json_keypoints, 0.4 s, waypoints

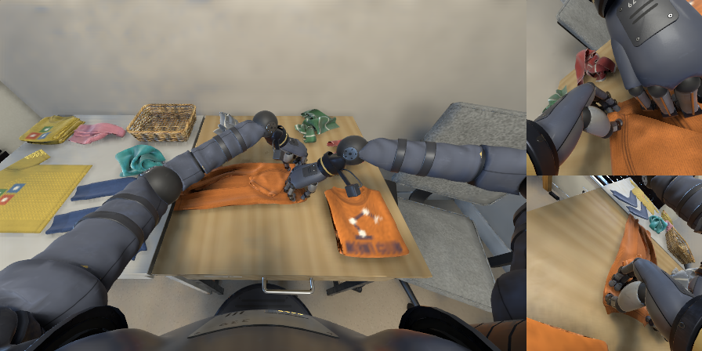R 434 -114 817, 0 0 -100, 0 100 0, 14, tips 15 32 124, 21 62 125, 4 61 125, -13 61 122, -28 61 110. L 558 -110 817, 1 0 -100, -17 99 0, 14, tips 14 -32 124, 21 -61 126, 4 -61 125, -13 -61 121, -27 -62 110. Base. Head 0 52. Camera 124 0 1327, 62 0 -79, 0 -100 0
{"right": {"points": [433.8, -114.6, 937.1, 434.0, -131.4, 817.1, 434.0, -97.0, 817.2], "thumb": [15.2, 32.0, 124.5], "index": [20.7, 62.1, 124.8], "middle": [4.2, 60.7, 124.9], "ring": [-12.7, 61.0, 121.7], "little": [-27.9, 61.5, 109.6]}, "left": {"points": [557.3, -109.7, 936.7, 555.4, -92.7, 816.7, 561.2, -126.4, 816.7], "thumb": [14.3, -32.0, 123.8], "index": [21.1, -61.3, 125.7], "middle": [3.9, -61.0, 125.2], "ring": [-12.7, -60.6, 121.5], "little": [-27.5, -61.8, 109.5]}, "base": [0.0, 0.0, 0.000], "head": [0.001, 0.909]}

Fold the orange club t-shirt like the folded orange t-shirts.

{"right": {"points": [434.5, -108.4, 932.7, 434.4, -119.6, 812.7, 434.4, -97.7, 812.7], "thumb": [15.2, 39.8, 124.7], "index": [20.7, 56.5, 125.8], "middle": [4.2, 54.1, 125.9], "ring": [-12.7, 51.9, 121.8], "little": [-27.1, 51.7, 108.7]}, "left": {"points": [557.7, -103.5, 932.0, 556.5, -93.5, 812.0, 559.9, -113.3, 812.0], "thumb": [14.6, -38.1, 124.3], "index": [21.2, -50.9, 125.2], "middle": [3.9, -53.0, 125.4], "ring": [-12.7, -52.5, 121.6], "little": [-27.7, -52.0, 109.6]}, "base": [-0.1, 0.0, 0.000], "head": [-0.001, 0.908]}
